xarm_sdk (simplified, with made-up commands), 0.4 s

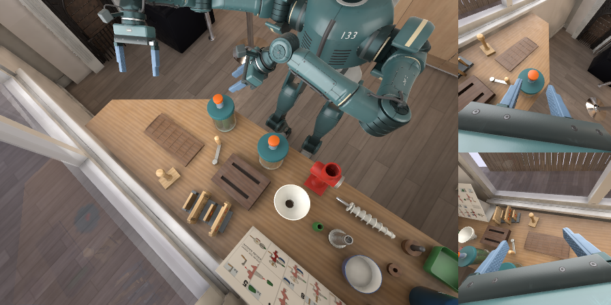R 613 -385 402, 64 29 -71, 41 -91 -1, 110. L 430 -158 309, 34 -63 -70, -88 -48 0, 50. Base. Camera 754 185 885, -18 -32 -93, -63 77 -14
right.set_servo_cartesian([613.3, -385.4, 401.9, -179.4, -44.8, 23.8])
right.set_gripper_position(850)
left.set_servo_cartesian([430.1, -158.0, 308.9, 179.9, -45.6, -61.2])
left.set_gripper_position(387)
base.move(0.0, 0.0, 0.0)

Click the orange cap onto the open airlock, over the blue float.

finish()
